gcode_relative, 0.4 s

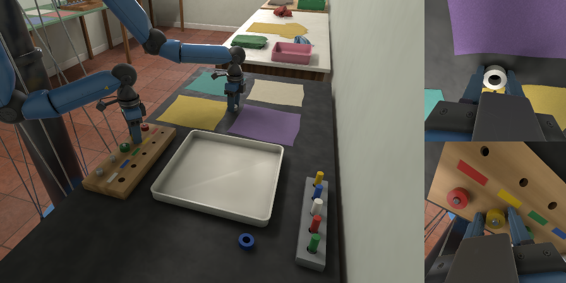R 324 -11 42, 0 1 -100, 71 -71 -1, 44. L 584 360 13, 0 0 -100, -17 -99 0, 39. Base. Camera 829 -702 594, -25 78 -58, 95 31 0

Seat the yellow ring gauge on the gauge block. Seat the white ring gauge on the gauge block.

T1 G91 G1 X2.4 Y-2.9 Z26.1
T2 G91 G1 X-1.4 Y-0.9 Z29.3 A0.0 B0.0 C0.0 S35.8
